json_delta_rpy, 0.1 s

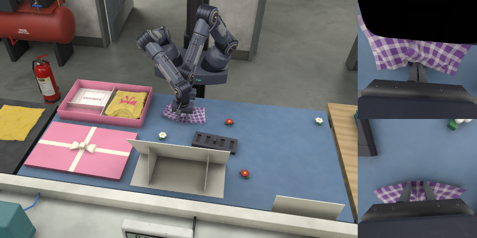R 528 21 17, -8 0 -100, 1 -100 0, 32. L 416 17 13, 0 0 -100, 0 -100 0, 2. Base. Camera 1776 214 1213, -72 -12 -69, -17 98 0

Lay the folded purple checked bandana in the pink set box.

{"right": {"position": {"x": -0.1, "y": 0.4, "z": -1.4}, "rotation": {"roll": -0.2, "pitch": 0.0, "yaw": 0.0}}, "left": {"grip": 0.00}}
